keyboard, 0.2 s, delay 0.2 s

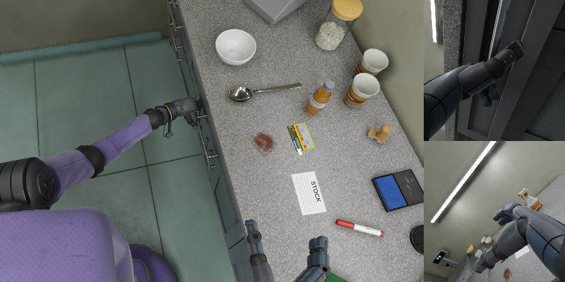R 137 459 55, 21 9 97, 96 15 -22, 83, tips 17 -11 104, 26 92 107, 7 92 107. L 24 1060 616, 39 64 66, -83 55 -4, 0, tips 98 -41 46, 26 -24 80, 7 -24 80. Camera 1837, 7 91 40, 100 -7 0

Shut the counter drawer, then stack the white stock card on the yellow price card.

L> d11 w2 index 0 2 -3 middle 0 1 -1
